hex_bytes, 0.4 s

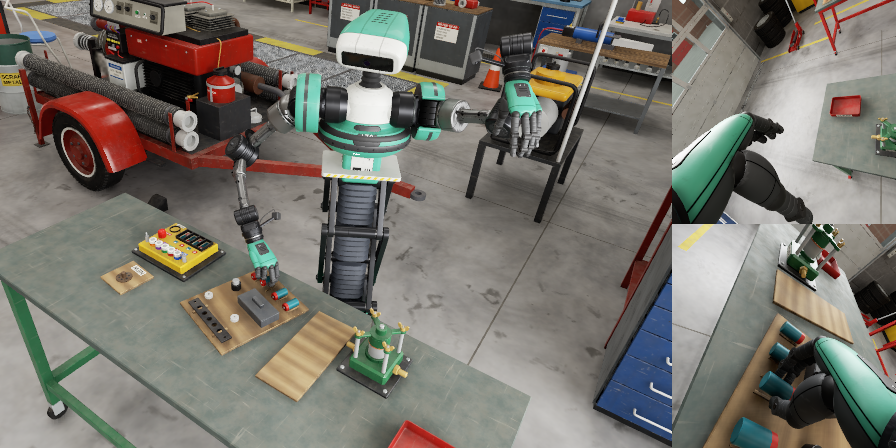R -143 1061 1253, -1 100 0, 62 0 -78, 21, tips 15 29 124, 23 65 125, 6 64 125, -9 40 61, -21 40 55. L 440 461 1098, 0 100 0, -12 0 99, 96, tips 15 12 123, 21 -106 124, 4 -106 125, -13 -107 122, -28 -104 102. Base. Camera 1103, 4 55 83, 100 -7 0

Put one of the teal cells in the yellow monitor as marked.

7165986B2804800DC2F028008008008008008008008008007FA8057E17FA7FD7E4800800800800800800000800800800800800800800800800800800800800800800800800800
